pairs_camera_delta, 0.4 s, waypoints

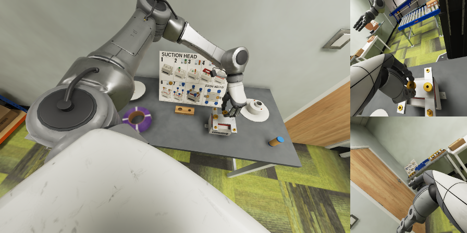R 576 251 182, 35 -68 65, 94 25 -24, 104, tips 9 -10 133, 25 112 135, 7 113 135, -11 113 131. L 247 -23 569, -4 55 84, -34 -80 50, 17, tips 16 -32 134, 26 -66 136, 6 -66 135, -11 -47 60. Base. Head 38 57. Camera 618, 0 -55 -84

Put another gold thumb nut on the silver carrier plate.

R: position x=+0 y=+0 z=+0 rotation rx=+0.0 ry=+0.1 rz=-0.1 | L: position x=+54 y=+22 z=+6 rotation rx=-0.1 ry=-6.3 rz=-10.4 grip=-15 thumb thumb_x=+0 thumb_y=-13 thumb_z=-4 index index_x=-2 index_y=+7 index_z=-2 middle middle_x=+0 middle_y=+5 middle_z=-2 ring ring_x=+0 ring_y=+0 ring_z=+0 | base forward=+0 left=+0 turn_left=+0.0 | head pan=-0.1 tilt=+0.0
